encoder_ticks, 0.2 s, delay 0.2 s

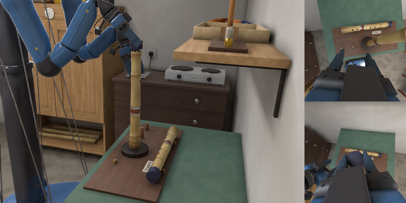R joints -20 14 137 -1 -107 0, 517 -58 491, 65 23 -73, 33 -94 0, 47. L joints -18 0 126 0 -101 0, 472 87 334, 40 -13 -91, -31 -95 0, 65. Torso joints 816. Base. Camera 854 -1107 623, -23 92 -32, 97 26 4
1819,2203,3602,2042,833,2050,47,1843,2053,3482,2049,895,2049,65,816,0,0,2048

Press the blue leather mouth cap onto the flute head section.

1820,2188,3599,2043,852,2050,38,1842,2053,3482,2049,895,2049,65,816,0,0,2048
